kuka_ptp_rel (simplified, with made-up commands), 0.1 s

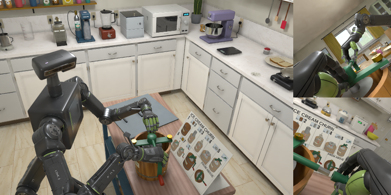R joints 42 51 -34 117 46 -61 39, 539 -187 1041, 30 27 -92, 92 19 35, 15, tips 15 32 124, 21 62 125, 4 63 125, -12 56 122, -28 58 109. L joints 27 13 -9 98 92 -70 -54, 489 21 1035, 17 -75 -64, -14 62 -77, 4, tips 15 -37 124, 21 -56 125, 4 -56 125, -12 -56 121, -27 -59 109. Torso joints 449. Base. Camera 489 -1047 1946, -1 84 -54, 100 3 1

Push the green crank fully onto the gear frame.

R: GRIP(0.4)
L: PTP_REL {A1 0.03, A2 -0.06, A3 -0.05, A4 -0.17, A5 -0.01, A6 0.03, A7 -0.14}
L: GRIP(4.1)
